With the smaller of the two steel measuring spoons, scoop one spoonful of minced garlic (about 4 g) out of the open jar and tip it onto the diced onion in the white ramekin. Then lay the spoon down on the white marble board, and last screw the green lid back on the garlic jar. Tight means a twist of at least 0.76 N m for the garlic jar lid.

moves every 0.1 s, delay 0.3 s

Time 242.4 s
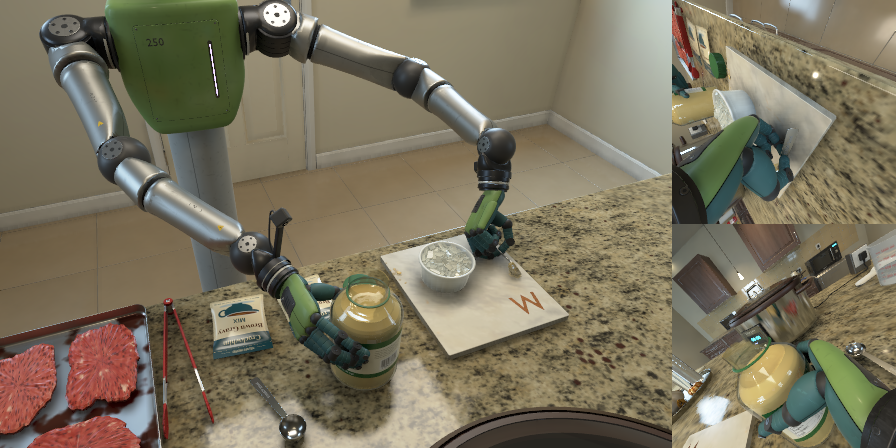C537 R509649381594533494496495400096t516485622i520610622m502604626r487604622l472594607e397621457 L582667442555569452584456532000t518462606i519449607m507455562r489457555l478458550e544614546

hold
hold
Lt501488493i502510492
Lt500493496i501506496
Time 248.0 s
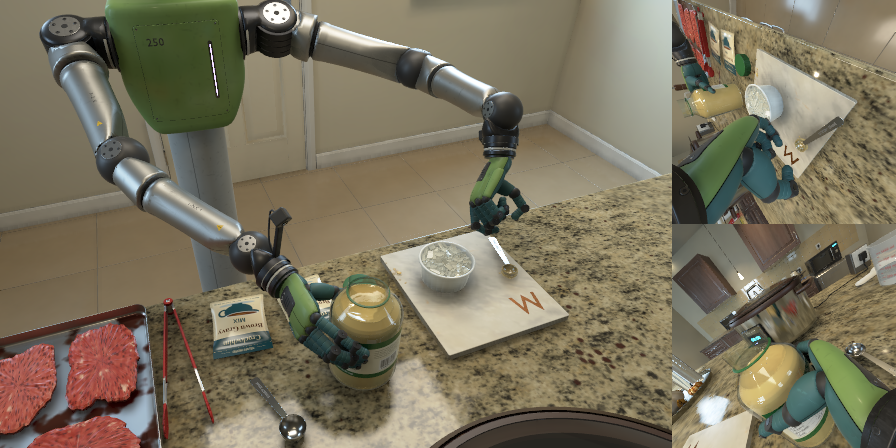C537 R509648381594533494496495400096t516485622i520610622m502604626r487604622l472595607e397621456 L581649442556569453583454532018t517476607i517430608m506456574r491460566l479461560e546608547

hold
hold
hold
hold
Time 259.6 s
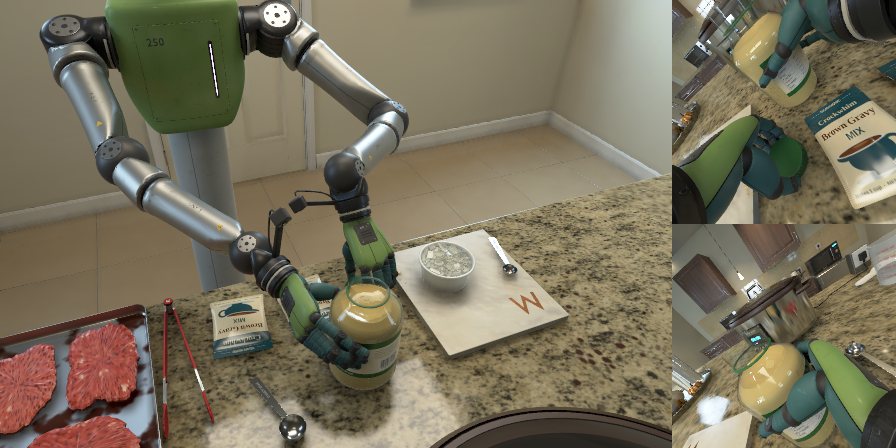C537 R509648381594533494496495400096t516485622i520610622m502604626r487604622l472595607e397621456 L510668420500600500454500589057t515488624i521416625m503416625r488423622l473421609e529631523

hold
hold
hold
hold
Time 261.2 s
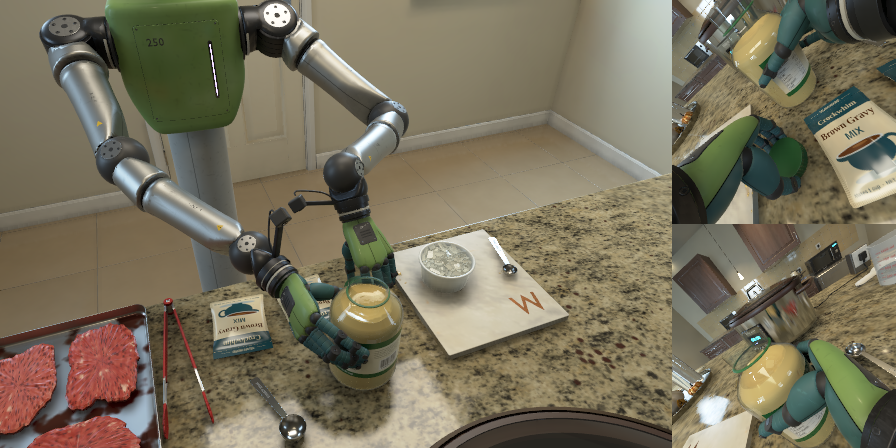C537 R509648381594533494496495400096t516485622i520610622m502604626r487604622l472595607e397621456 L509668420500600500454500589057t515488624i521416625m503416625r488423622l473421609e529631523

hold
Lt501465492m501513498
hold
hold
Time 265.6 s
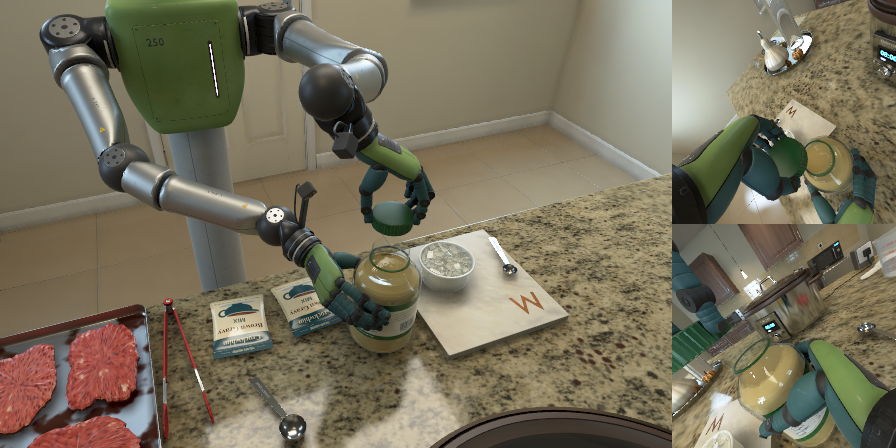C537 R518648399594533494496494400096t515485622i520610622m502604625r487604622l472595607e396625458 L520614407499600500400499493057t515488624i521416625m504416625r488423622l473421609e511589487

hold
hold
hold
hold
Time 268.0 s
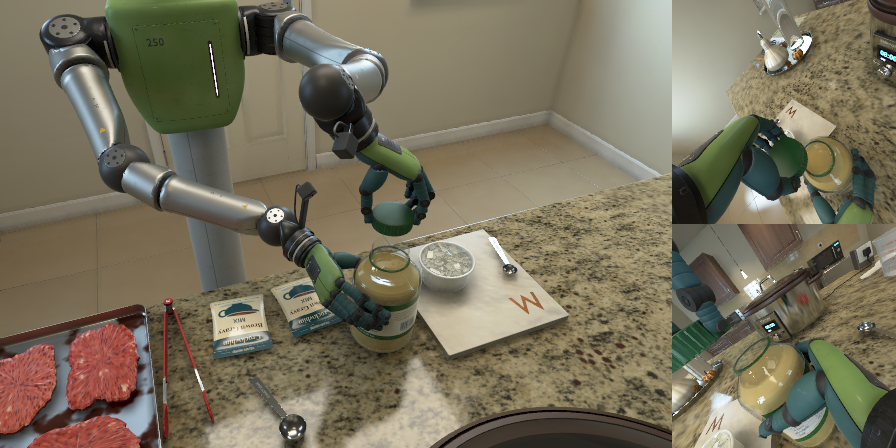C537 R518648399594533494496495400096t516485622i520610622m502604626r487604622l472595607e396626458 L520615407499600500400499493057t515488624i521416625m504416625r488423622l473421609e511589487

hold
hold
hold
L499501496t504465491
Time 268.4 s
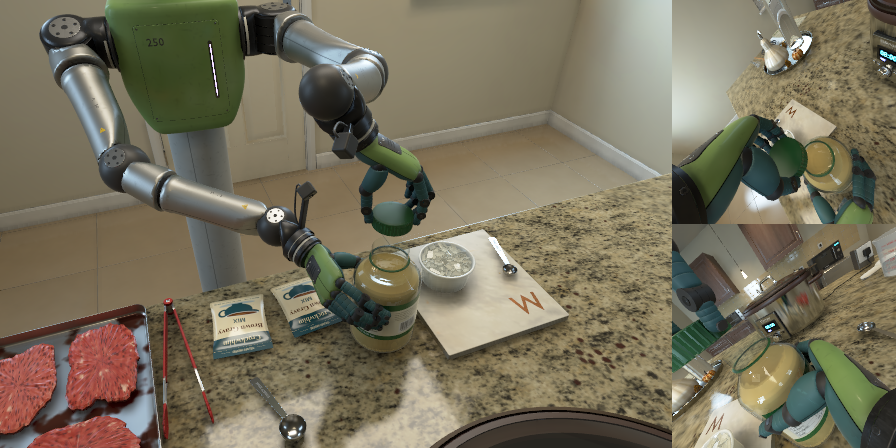C537 R518648399594533494496495400096t516485622i520610622m502604626r487604622l472595607e396626458 L520615407499600500400499493057t515488624i521416625m504416625r488423622l473421609e511589487

L499502490500499499500
L498503486
L498505485
L499506488
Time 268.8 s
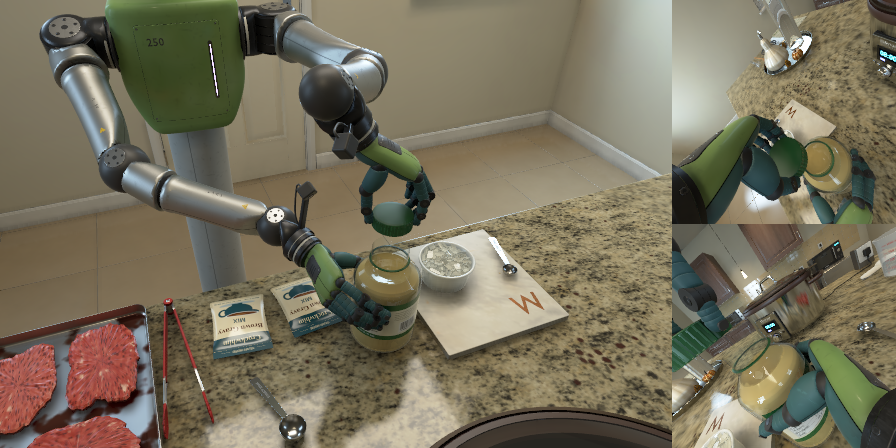C537 R518648399594533494496495400096t516485622i520610622m502604626r487604622l472595607e396626458 L520615406500600500400500493057t515488624i521416625m504416625r488423622l473421609e509588485

L499506491
L500506495
L499505498
L500503499
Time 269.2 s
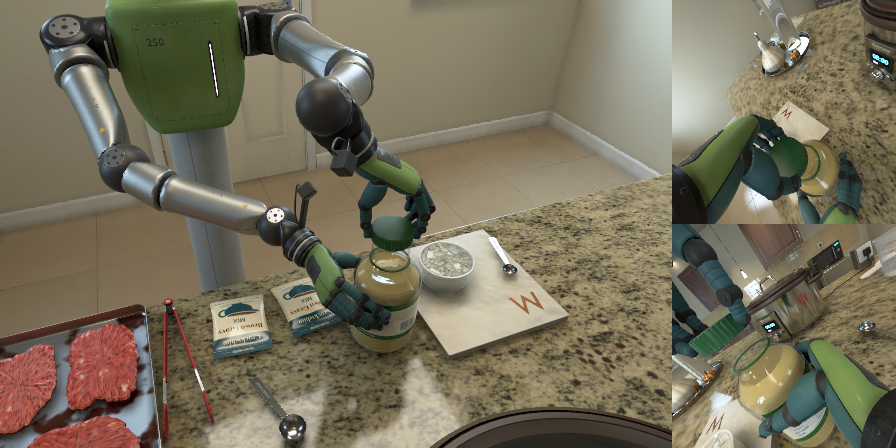C537 R518648399594533494496495400096t516485622i520610622m502604626r487604622l472595607e396625458 L520617400500600500400500492057t516488624i521416625m504416625r488423622l473421609e504587482

hold
hold
Lt502465492
hold
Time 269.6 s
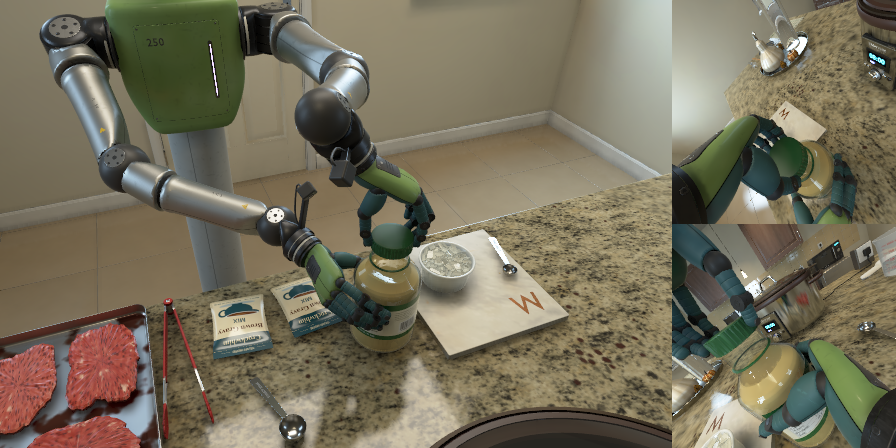C537 R518648399594533494496495400096t516485622i520610622m502604626r487604622l472595607e396625458 L520619398500600500400500492057t516488624i521416625m504416625r488423622l473421609e502588481

hold
hold
hold
hold
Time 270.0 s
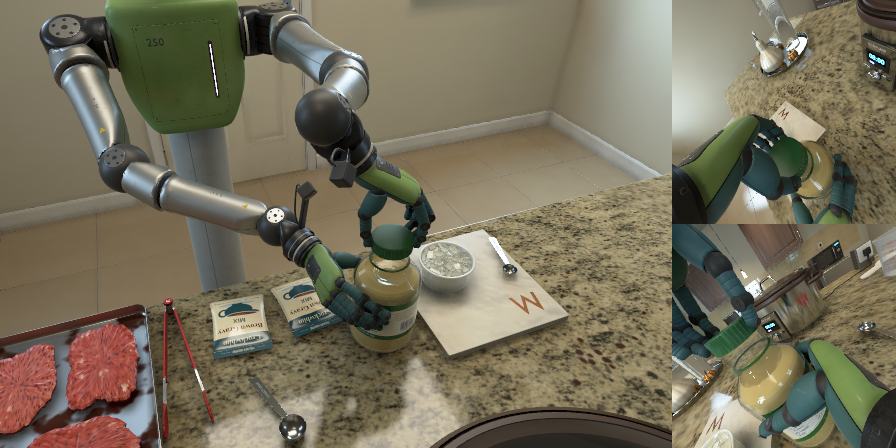C537 R518648399594533494496495400096t516485622i520610622m502604626r487604622l472595607e396625458 L520619398500600500400500492057t516488624i521416625m504416625r488423622l473421609e502588481

hold
hold
hold
hold
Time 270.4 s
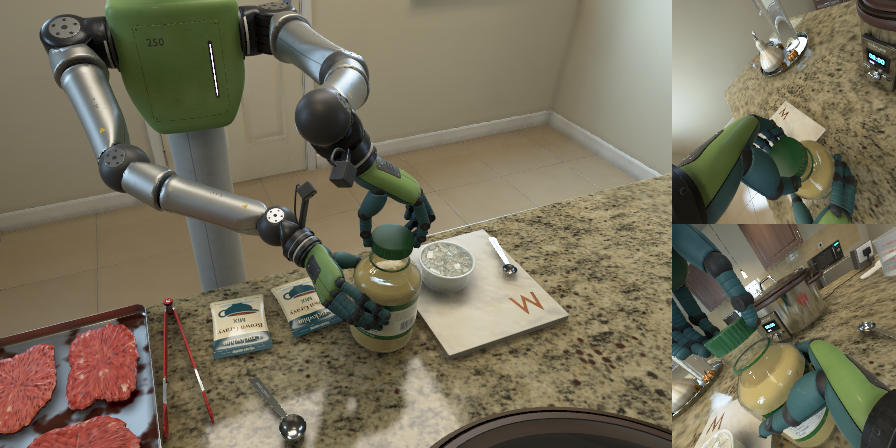C537 R518648399594533494496495400096t516485622i520610622m502604626r487604622l472595607e396625458 L520619398500600500400500492057t516488624i521416625m504416625r488423622l473421609e502588481

Lt501465491
hold
hold
hold
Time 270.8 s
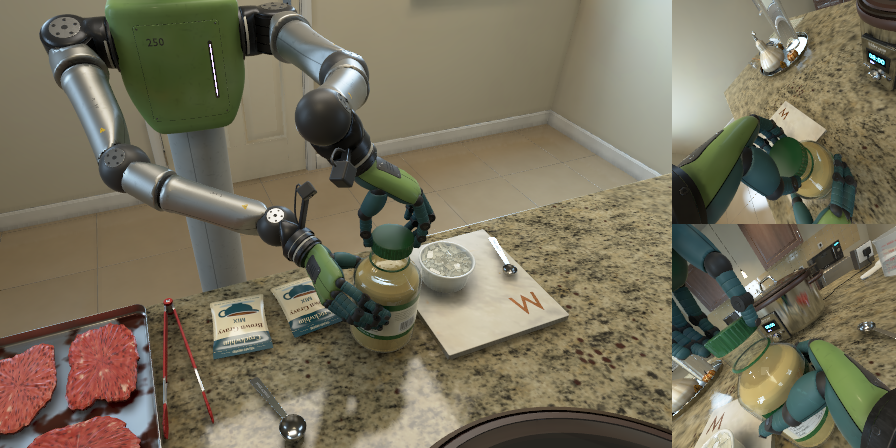C537 R518648399594533494496495400096t516485622i520610622m502604626r487604622l472595607e396625458 L520619398500600500400500492057t516488624i521416625m504416625r488423622l473421609e502588481

hold
hold
hold
hold
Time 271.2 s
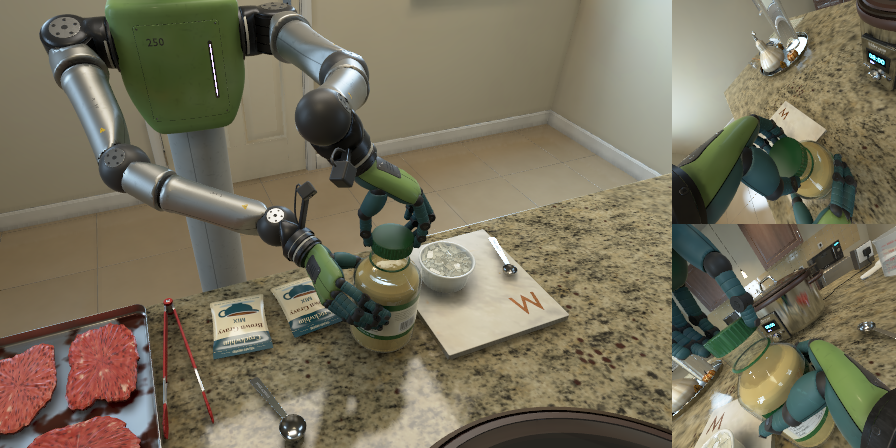C537 R518648399594533494496495400096t516485622i520610622m502604626r487604622l472595607e396625458 L520619398500600500400500492057t515488624i521416625m504416625r488423622l473421609e502588481

hold
hold
hold
hold
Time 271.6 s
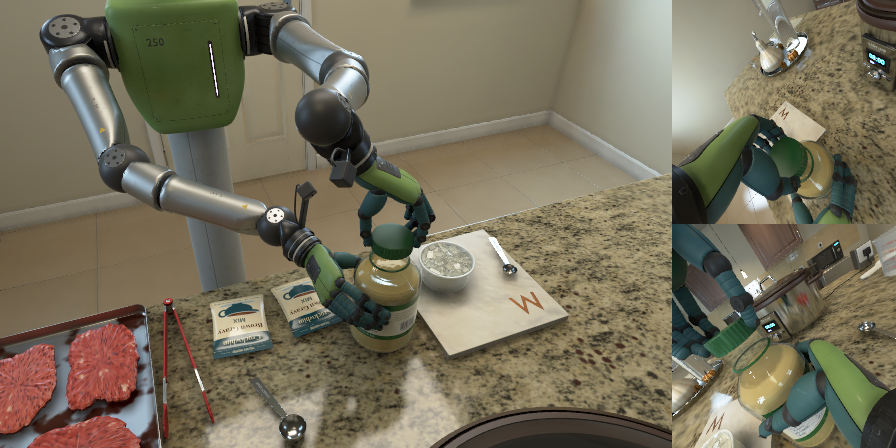C537 R518648399594533494496495400096t516485622i520610622m502604626r487604622l472595607e396625458 L520619398500600500400500492057t515488624i521416625m504416625r488423622l473421609e502588481

hold
hold
hold
hold
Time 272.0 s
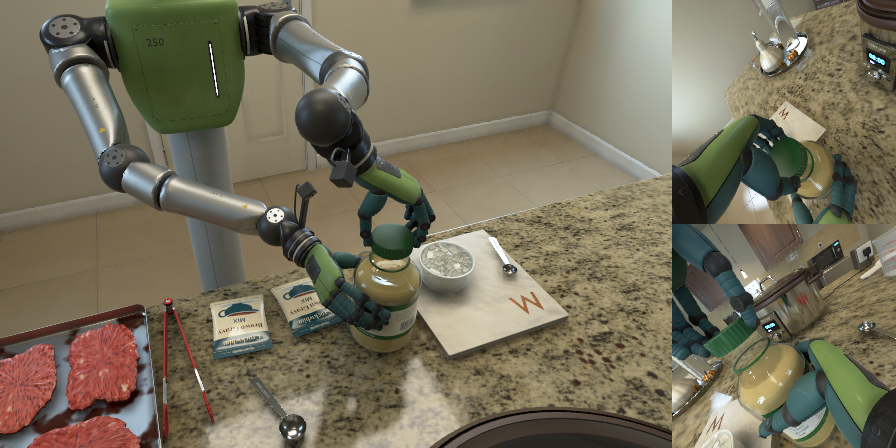C537 R518648399594533494496495400096t516485622i520610622m502604626r487604622l472595607e396625458 L520619398500600500400500492057t515488624i521416625m504416625r488423622l473421609e502588481

hold
hold
L500502501
L500504501
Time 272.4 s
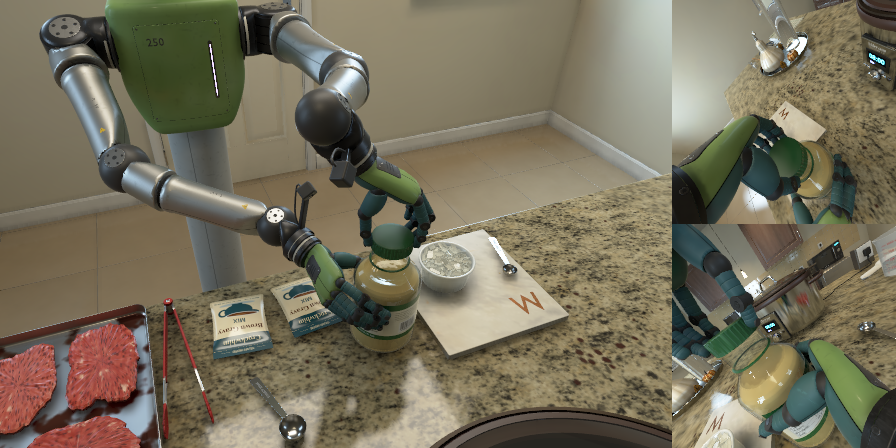C537 R518648399594533494496495400096t516485622i520610622m502604626r487604622l472595607e396625458 L520619398500600500400500492057t515488624i521416625m504416625r488423622l473421609e502588481

L500505501
L499505500
L499506500
L499506501
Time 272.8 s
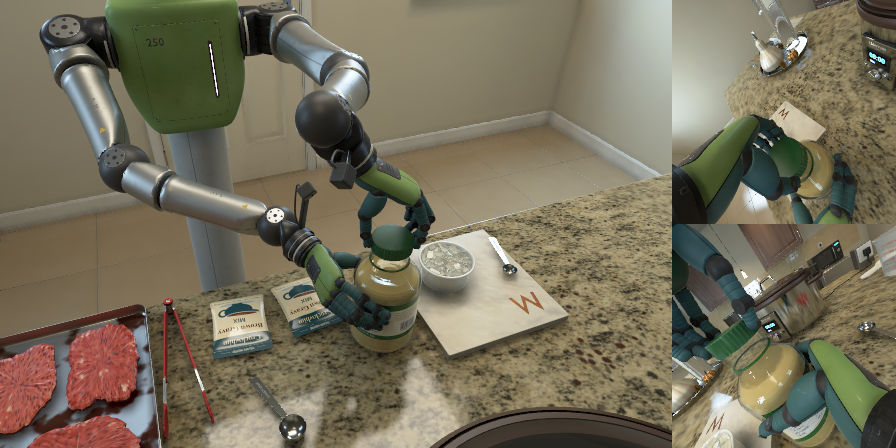C537 R518648399594533494496495400096t516485622i520610622m502604626r487604622l472595607e396625458 L520620399500600500400500492057t515488624i521416625m504416625r488423622l473421609e502589481

L500505501
L500504501
L500505500
L500505500
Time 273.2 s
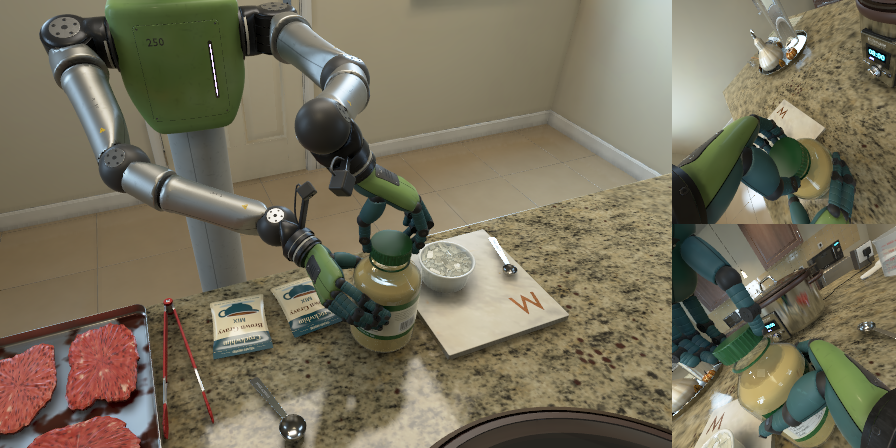C537 R518648399594533494496495400096t516485622i520610622m502604626r487604622l472595607e396625458 L520623399500600500400500492057t515488624i521416625m504416625r488423622l473421609e503591481

R499497500 L500500501
hold
hold
L500500500
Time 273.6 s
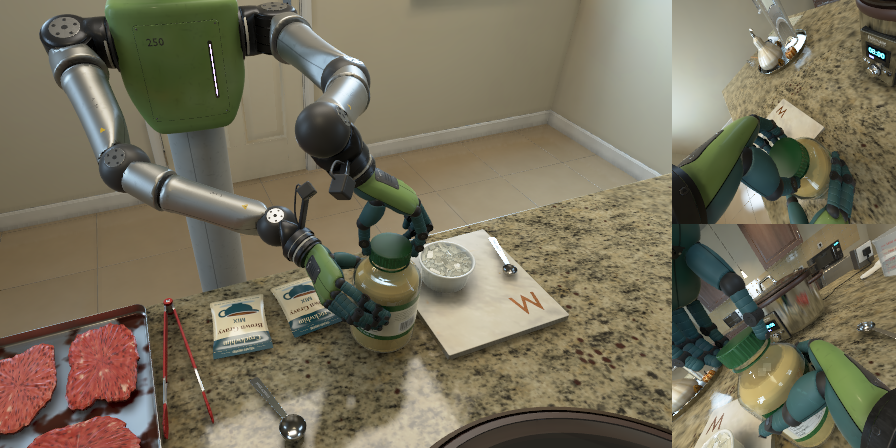C537 R518648399594533494496495400096t516485622i520610622m502604626r487604622l472595607e396625458 L520624399500600499400500492057t514488624i521416625m504416625r488423622l473421609e503591482

hold
hold
L500500501
hold
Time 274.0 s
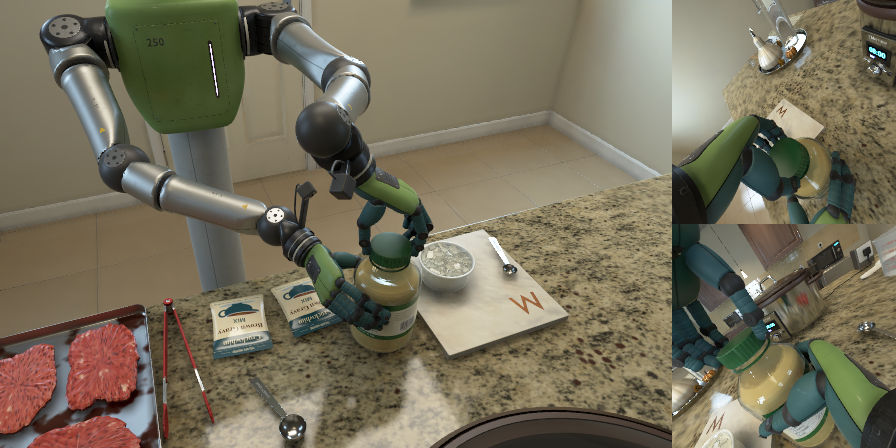C537 R518648399594533494496495400096t516485622i520610622m502604626r487604622l472595607e396625458 L520624399500600500400500492057t514488624i521416625m504416625r488423622l473421609e502591481

hold
hold
hold
hold
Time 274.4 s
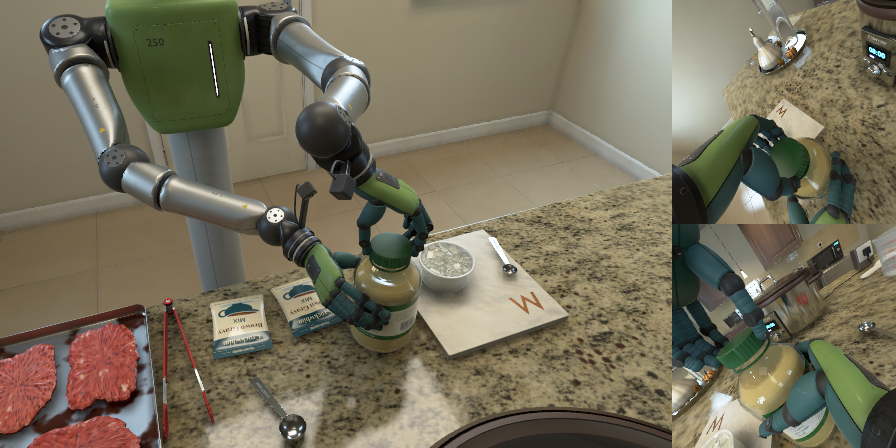C537 R518648399594533494496495400096t515485622i520610622m502604626r487604622l472595607e396625458 L520624399500600500400500492057t514488624i521416625m504416625r488423622l473421609e503591481

hold
hold
Lt503464492
hold
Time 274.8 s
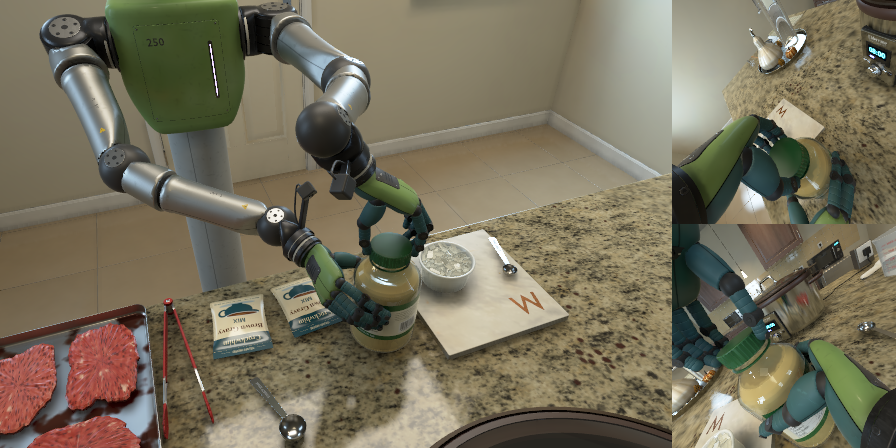C537 R518648399594533494496495400096t515485622i520610622m502604626r487604622l472595607e396625458 L520624399500600500400500492057t514488624i521416625m504416625r488423622l473421609e503591481

hold
hold
L500500501500513500500
L500500501499532500500
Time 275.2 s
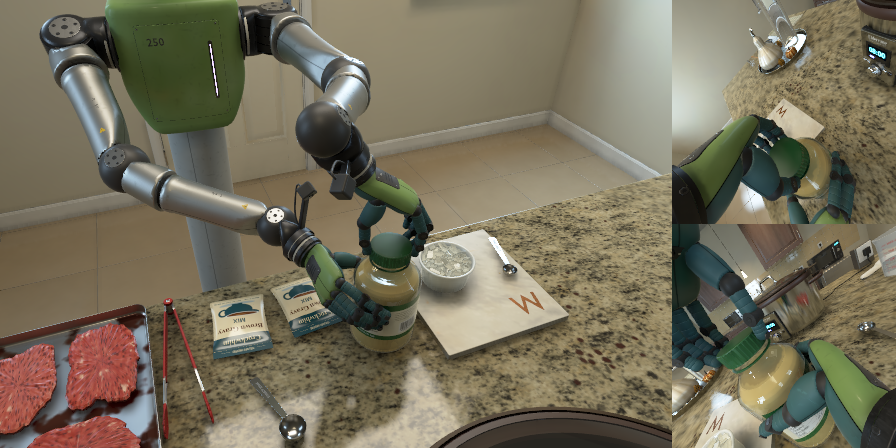C537 R518648399594533494496495400096t515485622i520610622m502604626r487604622l472595607e396625458 L520624399500600500400500492057t515488624i521416625m504416625r488423622l473421609e503591481

L501500502499543500500
L500501502499547499500
R499498501 L500501502499548499500
L500501503499547500500
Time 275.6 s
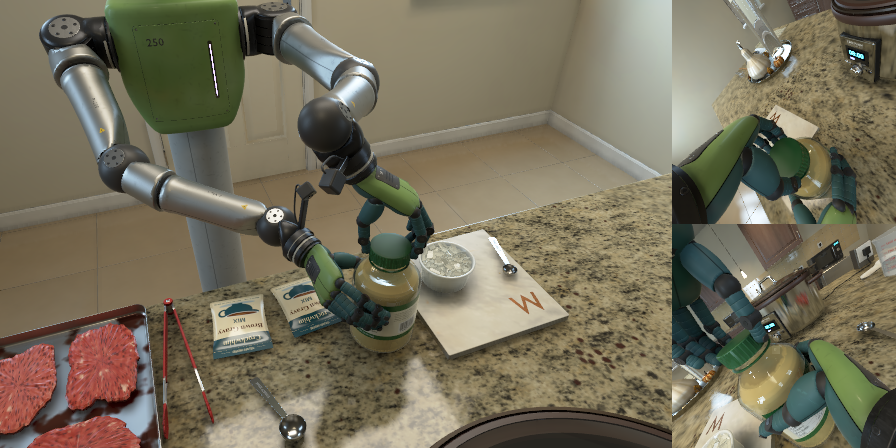C537 R518648399594533494496495400096t516485622i520610622m502604626r487604622l472595607e396625458 L520624399500600500401500515057t515488624i521417625m504417625r488423622l473421609e510593486

L501501503499548500500
L501501502499548500500
L501501502499547500500
L502501502499547500500
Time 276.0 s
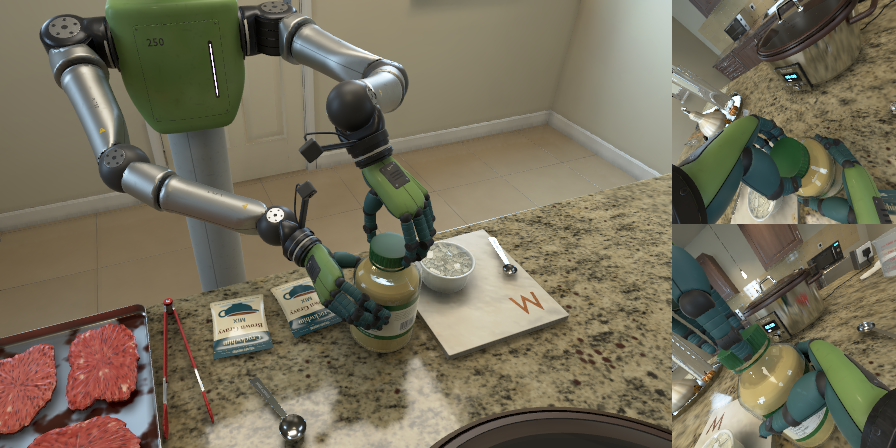C537 R518648399594533494496494400096t515485622i520610622m502604626r487604622l472595607e396626458 L520624399500600500433500575057t516488624i521416625m504417625r488423622l473421609e524598499

L502501502499548500500
L502502501499547500500
L502502501499547500500
L503503501500548500500t499465491
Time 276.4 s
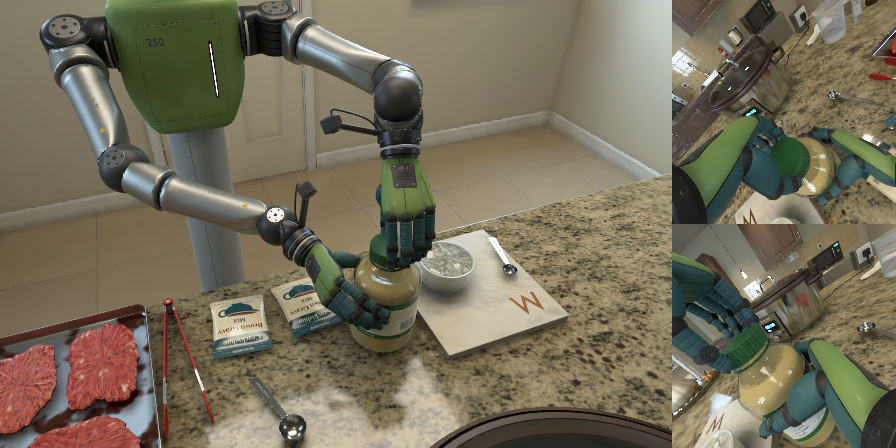C537 R518648400594533494496494400096t515485622i520610622m502604626r487604622l472595607e396626458 L520625400501600500507500600057t517488624i521416625m504417625r488423622l473421609e529601504

L500501499499547499500
L500503501500530499500
L500503502501511500500
hold
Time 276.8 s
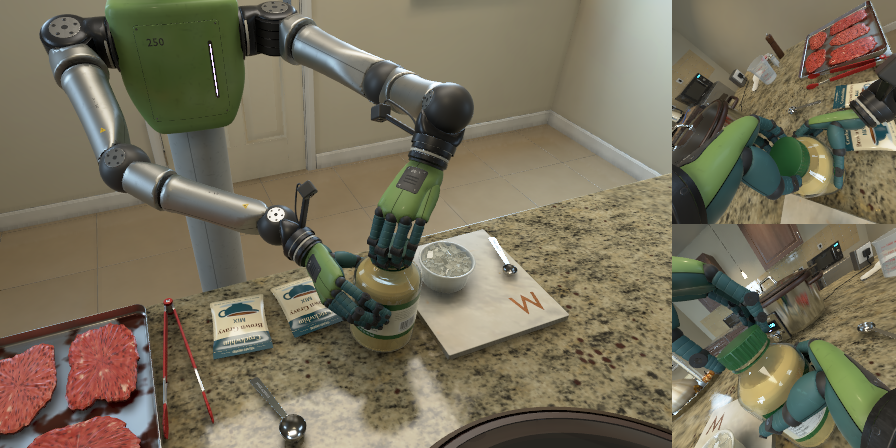C537 R518648400594533494495494400096t515485622i520610622m502604626r487604622l472595607e396625459 L520625400500600499564500577057t517488624i521416625m504416625r488423622l473421609e522597496

L501503501
hold
hold
hold
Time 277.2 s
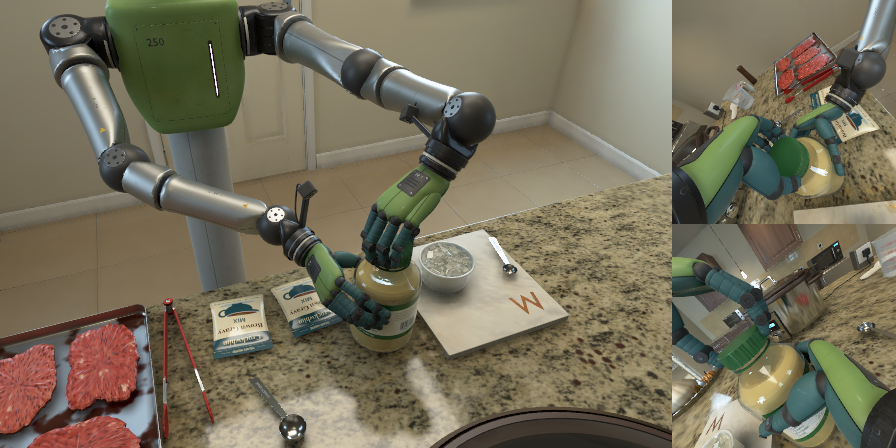C537 R518648399594533494495494400096t516485622i520610622m502604626r487604622l472595607e396626458 L520625400499600499582501557057t516487624i521416625m504416625r488423622l473421609e512589487

Lt499480497i500513499m500508499
Lt500498500i500501500m500501500
Lt500501500i500499500m500499500r500499500l500499500
Lt500502500i500499500m500499500r500498500l500498500
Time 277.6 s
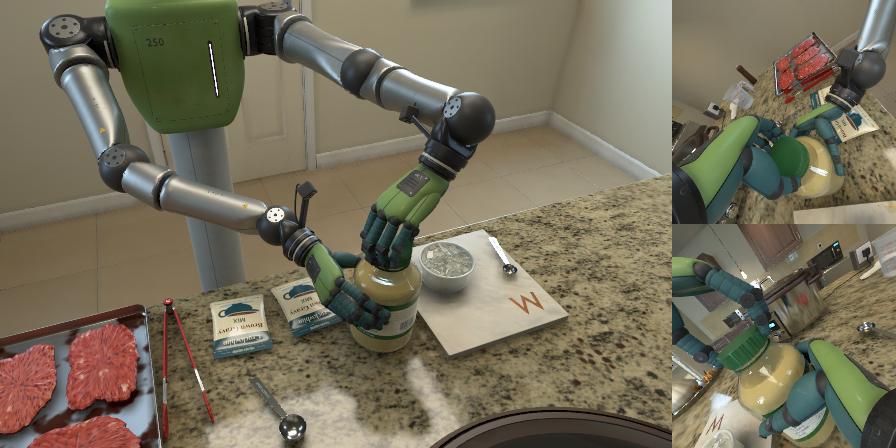C537 R518648399594533494495495400096t516485622i520610622m502604626r487604622l472595607e396626458 L520625400499600499582501557057t516487624i521416625m504416625r488423622l473421609e512589487

Lt500502500i500499500m500499500r500497500l500497500
Lt500503500i500499500m500498500r500496500l500496500
Lt500510500i500493500m500493500r500489500l501492500
Li499491500m500490500r500488500l500491499
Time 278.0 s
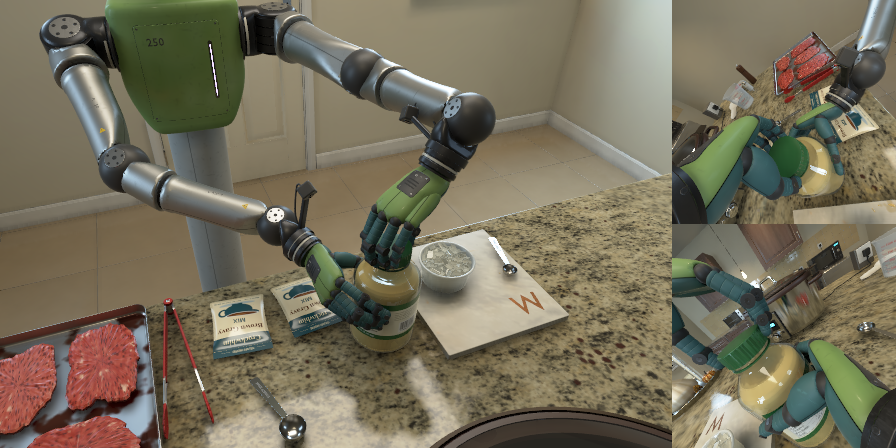C537 R518648400594533494496494400096t515485622i520610622m502604626r487604622l472595607e396626458 L521625400500600500582501557062t516489624i521412625m504413625r487422622l472420609e512589487

Lt499506500m500493500
Lt499501500i500499500m500499500l500496499
Li500504500m500504500
Lt500499500i500505500m500505500
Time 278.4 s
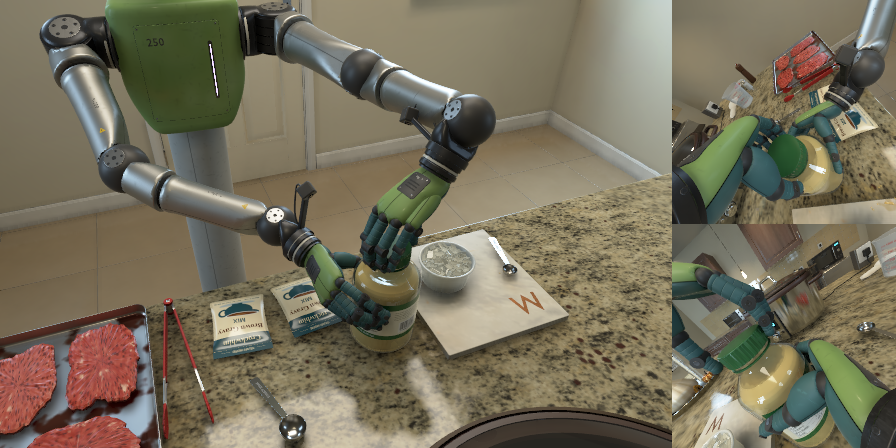C537 R518648399594533494496495400096t515485622i520610622m502604626r487604622l472595607e396626458 L521626400500600500582500557079t516498624i521404625m504405625r487411622l473411609e512589487

L500499500500495499500i500504500m500503500l500499500
L500499500500485499500
L500500502501478500500
L499500502501475500500
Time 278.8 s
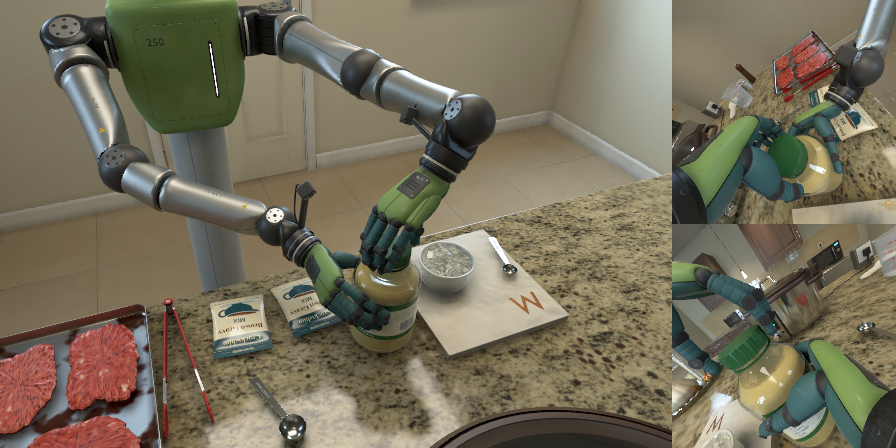C537 R518648399594532494496495400096t515485622i520610622m502604626r487604622l472595607e396626458 L521626400500600500581500558075t515498624i521408625m504408625r487409622l473407608e513591488

L498500500501469500500
L499500500501460500500
L499501501501453501500e519506522
L497501500500451501500
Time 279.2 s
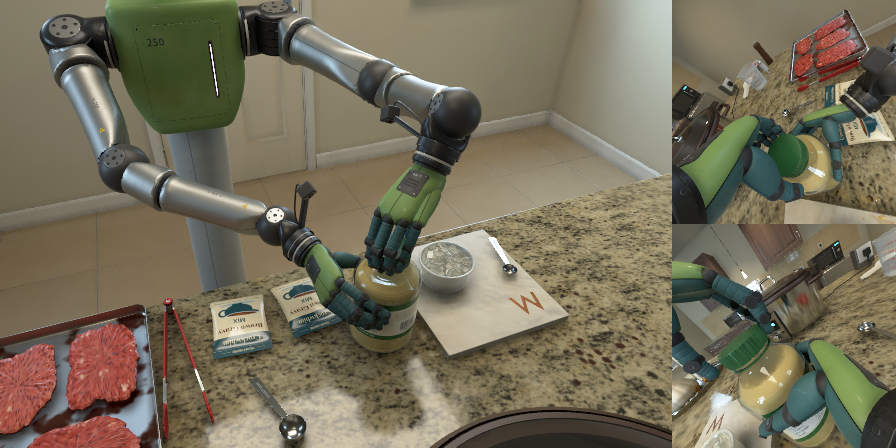C537 R518648399594533494496495400096t515485622i520610622m502604626r487604622l472595607e396626458 L521626400501600501562499578074t515498624i521409625m504408625r487409622l473408608e522598496

L497501500500451501500
L497501499501451500500
L499501499501450500500
L498501498501450500500
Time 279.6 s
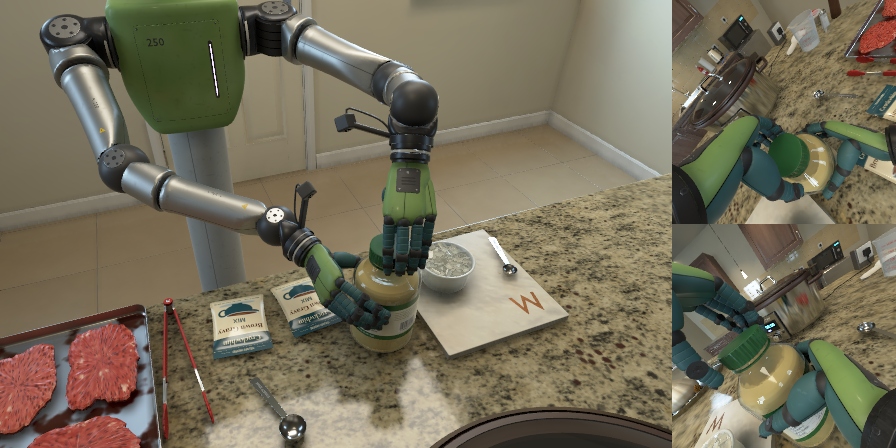C537 R518648399594533494496495400096t515485622i520610622m502604626r487604622l472595607e396626458 L520626400500600502500498600074t515498624i521409625m504408625r487409622l473408608e529601505

L499502499501450500500
L499502499502450500500e467490469
L500502499502449500500e460487466
L500501499501450500500e452485465
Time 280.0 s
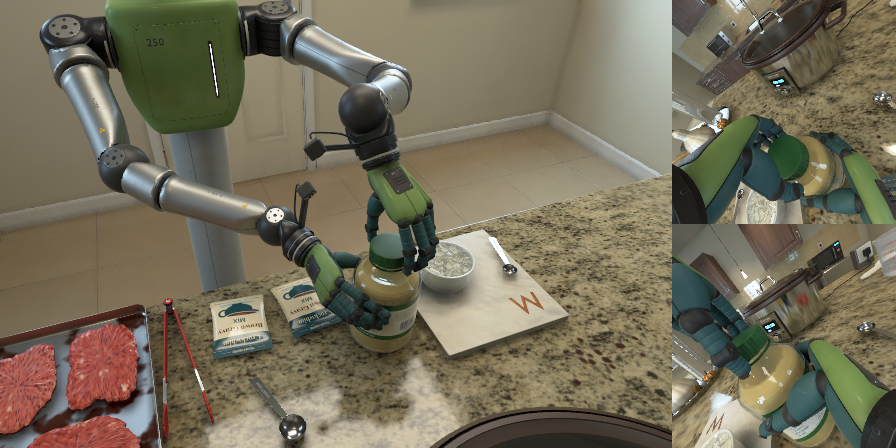C537 R518648399594533494496495400096t515485622i520610622m502604626r487604622l472595607e396626458 L520627399499600500426499568074t515498624i521409625m504408625r487409622l473408608e521600496

L499502500502461500500
L498501502502481500500
L499499502501495500500
hold
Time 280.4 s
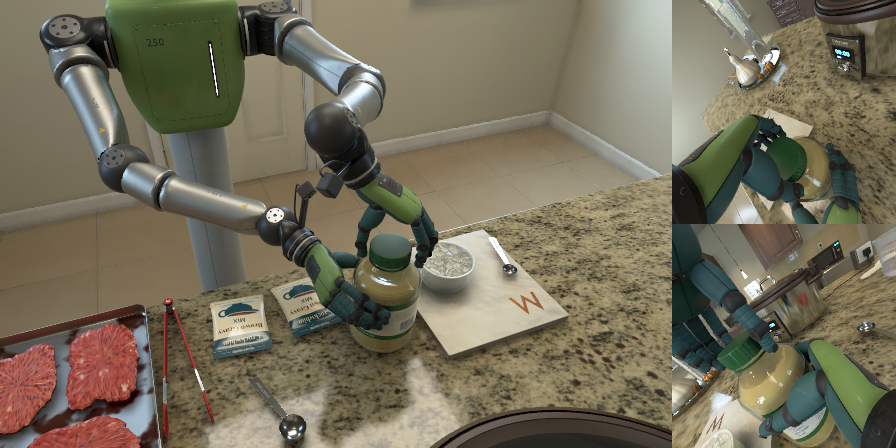C537 R518648399594533494496495400096t515485622i520610622m502604626r487604622l472595607e396626458 L520627398499600499400499501074t515498624i521409625m504408625r487409622l473408608e504594482

hold
hold
hold
Lt500496500i500505500m500504500r500504500l500505501
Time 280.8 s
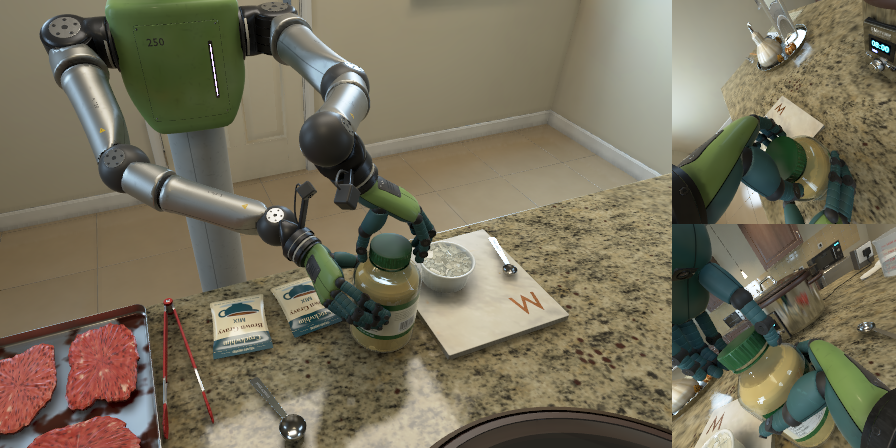C537 R518648399594533494496495400096t515485622i520610622m502604626r487604622l472595607e396626458 L520627399499600500400499491074t515498624i521409625m504408625r487409622l473408608e502594481

Lt500495500m500505500
Lt500495500i500505500m500505500r500504500l500505501
Lt500495500i500505500m500505500r500504500l499500499
Lt500496500i500505500m500505500r500505500l499498499
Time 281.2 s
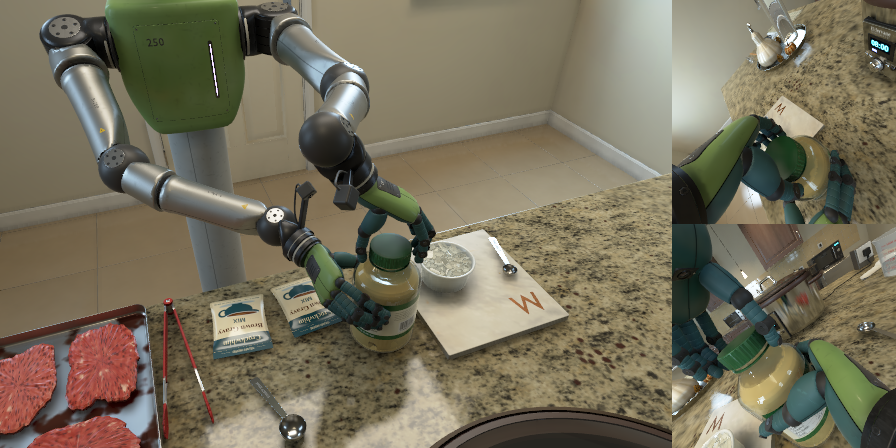C537 R518648399594533494496495400096t515485622i520610622m502604626r487604622l472595607e396626458 L520627399499600500400499491073t515497624i521410625m504409625r487409622l473409609e502594481

Lt500496500i500505500m500505500l499497498
Lt500501500i500501500m500505500r500505500l499497498
Lt500496500i500502500m500501500r500506500l499499498
Lt501482498i500509499m500503499l499502498
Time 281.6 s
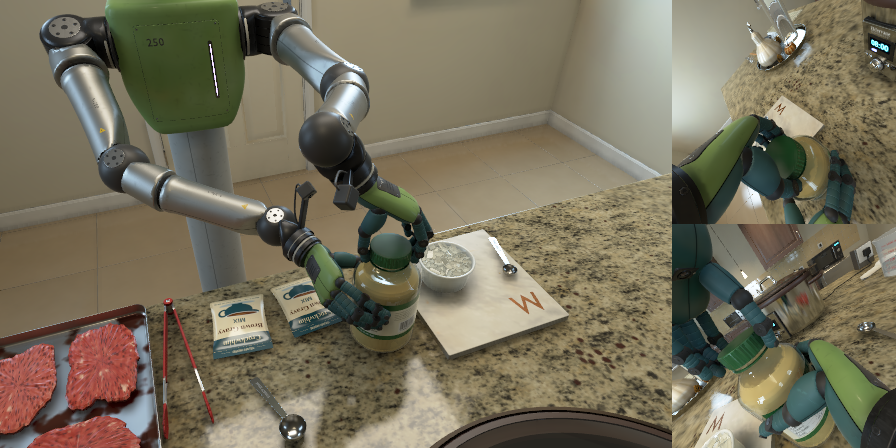C537 R518648399594533494496495400096t515485622i520610622m502604626r487604622l472595607e396626458 L520627399499600500400499491061t515492624i521416625m504416625r488415622l473418611e502594481

Lt502467494i500516498m500506498
Lt502463492i499519497m500510498
hold
Lt503464492i499523497m501513498r500503500l500503500
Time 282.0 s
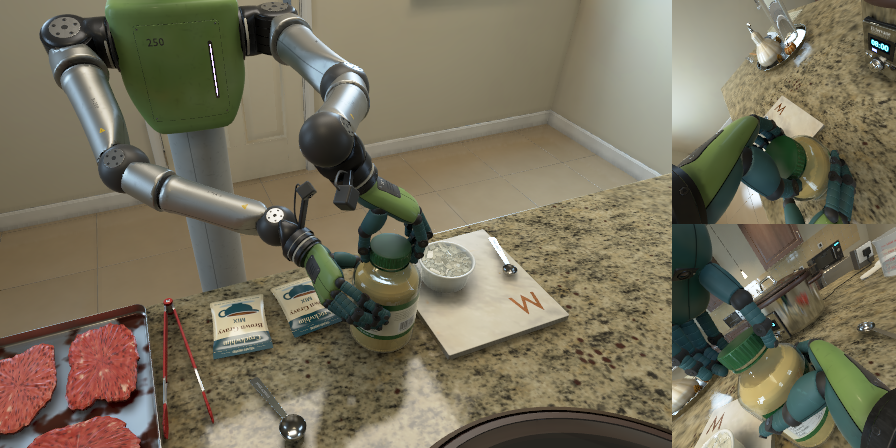C537 R518648399594533494496495400096t515485622i520610622m502604626r487604622l472595607e396626458 L520627399499600500400499491058t515491624i521418625m504418625r488422622l473419610e502594481

R499498500
Ll500503500
hold
hold
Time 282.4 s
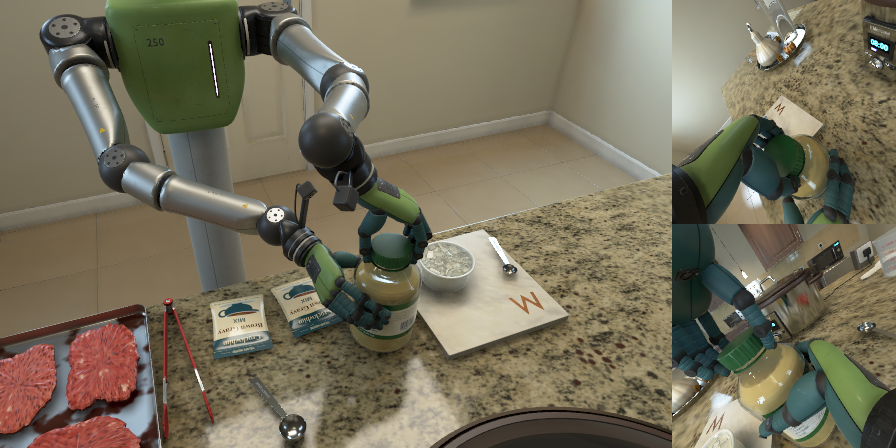C537 R518648400594533494496494400096t515485622i520610622m502604626r487604622l472595607e396626458 L520628399499600500400499491055t515488624i521418625m503418625r488423622l472420609e502594481

L500498500
L500497500
hold
Lt503463491i498521496r500505499
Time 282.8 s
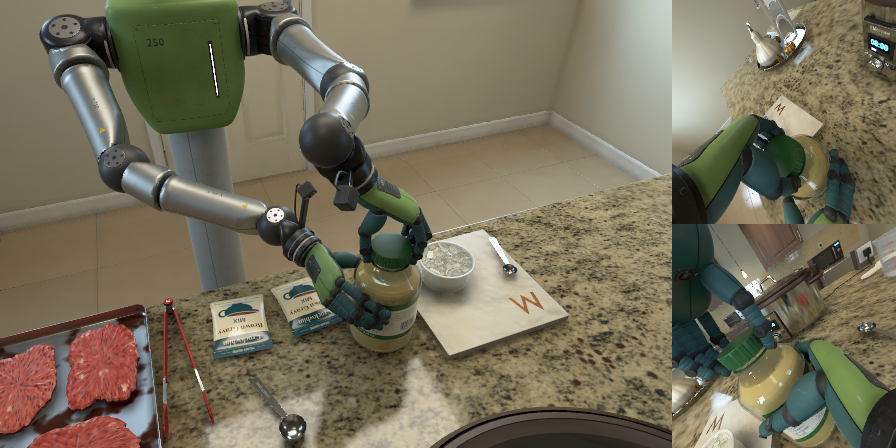C537 R518648399594533494496494400096t515485622i520610622m502604626r487604622l472595607e396625458 L520628399499600500400499491054t515488624i522419626m504419625r487424622l472423609e502594481

hold
hold
L500498501499504500500r501502499
L500499500499521500500
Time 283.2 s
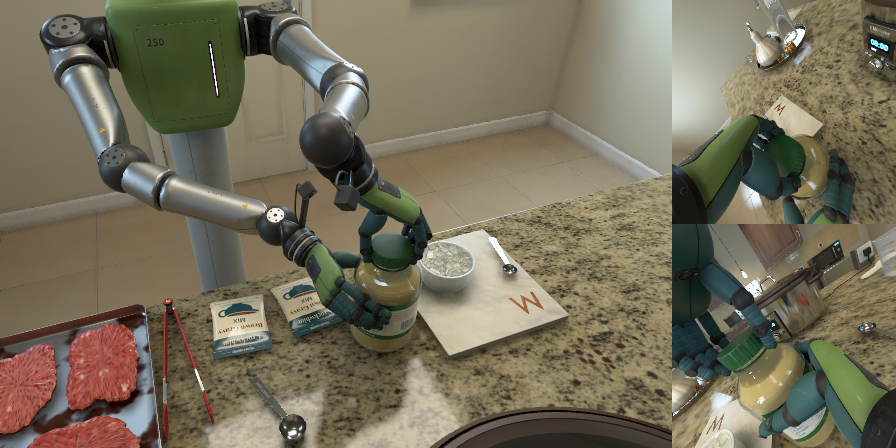C537 R518648399594533494496495400096t516485622i520610622m502604626r487604622l472595607e396625458 L520628399498600501400498491054t515488624i522419626m504419625r487425622l472423609e502594481

L500499500499539499500
L500499501498547499500r500503500
L499500502498548500500
L499500502498548500500t499463491r500502500
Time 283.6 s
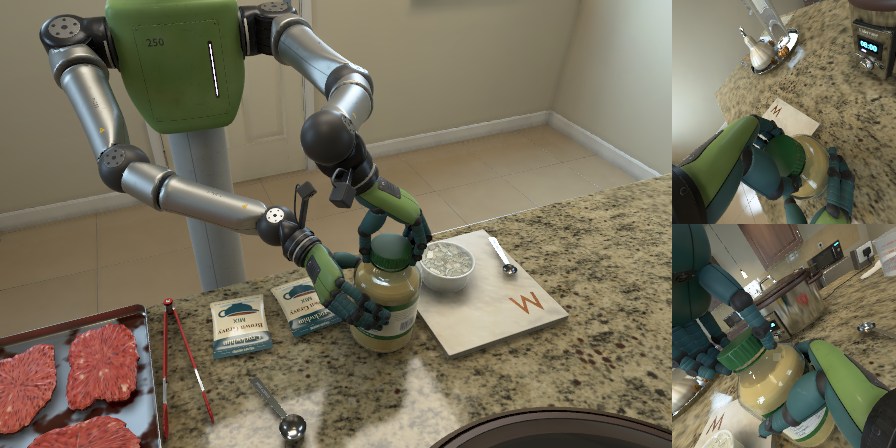C537 R518648399594533494496495400096t516485622i520610622m502604626r487604622l472595607e396625458 L520628398498600500401498512053t518488624i521419625m503420625r488426621l472423609e511597487

L499500501497549500500r500499500
L499501501497549500500
L499501501497549500500t497464491i500522496r501500500
L499502501498548501500t496465491r500503499
